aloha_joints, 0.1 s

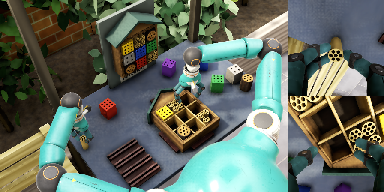R joints 114 83 -71 120 105 -90 0, 442 -222 107, 1 2 -100, 43 90 2, 65, tips 0 -41 146, 12 41 147, -12 40 147. L joints 115 69 -80 89 -81 88 -114, 574 237 71, 1 1 -100, -94 -34 -2, 20, tips 0 20 146, 12 -17 147, -12 -16 147. Torso joints 374. Base. Camera -215 451 1222, 54 -36 -76, -61 -79 -5
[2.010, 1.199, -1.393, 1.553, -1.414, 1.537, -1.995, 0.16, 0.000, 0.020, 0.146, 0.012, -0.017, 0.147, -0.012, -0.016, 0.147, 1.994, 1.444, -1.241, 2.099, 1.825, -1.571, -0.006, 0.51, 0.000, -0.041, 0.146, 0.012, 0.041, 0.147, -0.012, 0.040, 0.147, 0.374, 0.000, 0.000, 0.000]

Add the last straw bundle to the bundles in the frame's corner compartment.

[2.009, 1.199, -1.394, 1.553, -1.414, 1.537, -1.995, 0.03, 0.000, 0.009, 0.142, 0.012, -0.009, 0.144, -0.012, -0.010, 0.144, 1.934, 1.601, -1.227, 2.084, 1.833, -1.572, -0.254, 0.57, 0.000, -0.045, 0.146, 0.012, 0.044, 0.147, -0.012, 0.044, 0.147, 0.374, 0.000, 0.000, 0.000]
